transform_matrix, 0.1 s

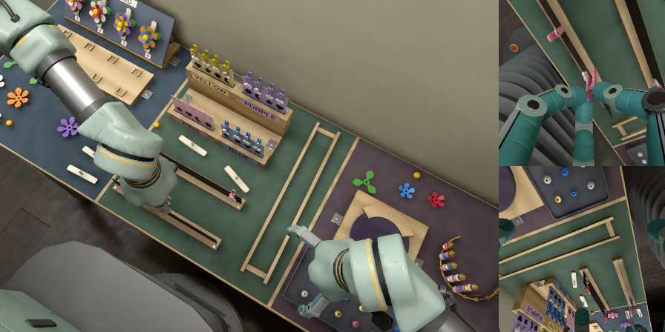R 365 -219 199, 6 17 -98, -62 78 9, 135, tips 0 -76 146, 65 37 147, -65 38 146. L 334 101 152, 0 0 -100, 100 1 0, 4, tips 0 21 144, 5 0 144, -5 0 145. Base. Camera 224 -139 897, 32 16 -93, 51 -86 3
right matrix: -0.780 -0.622 0.063 0.365 -0.606 0.778 0.167 -0.219 -0.153 0.092 -0.984 0.199; gripper: 0.135; thumb: 0.000 -0.076 0.146; index: 0.065 0.037 0.147; middle: -0.065 0.038 0.146
left matrix: -0.008 1.000 -0.001 0.334 1.000 0.008 0.004 0.101 0.004 -0.001 -1.000 0.152; gripper: 0.004; thumb: 0.000 0.021 0.144; index: 0.005 0.000 0.144; middle: -0.005 0.000 0.145
base: 0.000 0.000 0.000

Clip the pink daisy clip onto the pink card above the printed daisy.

right matrix: -0.780 -0.622 0.063 0.365 -0.606 0.777 0.167 -0.219 -0.152 0.092 -0.984 0.199; middle: -0.066 0.038 0.146
left matrix: -0.015 1.000 -0.002 0.395 1.000 0.015 0.003 0.116 0.003 -0.002 -1.000 0.163; gripper: 0.022; thumb: 0.000 -0.001 0.133; index: -0.024 0.014 0.118; middle: 0.024 0.014 0.118
